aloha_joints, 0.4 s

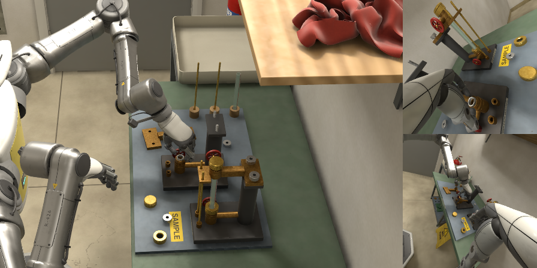R joints 44 89 15 131 -63 93 -153, 313 -260 298, 0 0 -100, 79 61 0, 104, tips 9 -10 133, 25 112 135, 7 113 135, -11 113 131. L joints 94 57 -92 130 52 -57 62, 584 51 90, 12 12 -99, -73 68 -1, 18, tips 16 -27 122, 17 -75 124, 7 -47 78, -11 -44 70. Torso joints 627. Base. Camera 385 -1308 1472, 14 72 -68, 99 -14 5
[1.634, 0.999, -1.608, 2.269, 0.907, -0.990, 1.088, 0.17, 0.016, -0.027, 0.122, 0.017, -0.075, 0.124, 0.007, -0.047, 0.078, -0.011, -0.044, 0.070, 0.762, 1.554, 0.254, 2.292, -1.101, 1.625, -2.668, 1.00, 0.009, -0.010, 0.133, 0.025, 0.112, 0.135, 0.007, 0.113, 0.135, -0.011, 0.113, 0.131, 0.627, 0.000, 0.000, 0.000]

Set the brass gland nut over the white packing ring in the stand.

[1.724, 1.032, -1.560, 2.269, 1.058, -1.003, 1.030, 0.18, 0.016, -0.027, 0.122, 0.017, -0.075, 0.124, 0.007, -0.047, 0.080, -0.011, -0.044, 0.071, 0.761, 1.553, 0.256, 2.293, -1.100, 1.625, -2.667, 1.00, 0.009, -0.010, 0.133, 0.025, 0.112, 0.135, 0.007, 0.113, 0.135, -0.011, 0.113, 0.131, 0.627, 0.000, 0.000, 0.000]
